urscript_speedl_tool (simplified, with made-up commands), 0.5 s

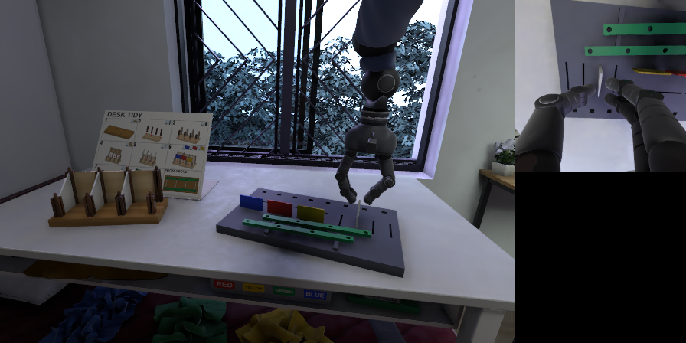R 260 262 623, -3 100 1, -92 -3 39, 15, tips 0 -20 177, 15 18 178, -15 18 178. Base. Camera 367, 0 31 95, 100 -1 0

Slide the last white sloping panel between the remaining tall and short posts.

speedl(in_tool([0.000, -0.002, 0.081, 0.00, 0.00, 0.00]), a=5)
rq_move(229)
set_thumb([0.000, 0.000, 0.000])
set_index([0.000, 0.000, 0.000])
set_middle([0.000, 0.000, 0.000])
set_base([0.000, 0.000, 0.000])
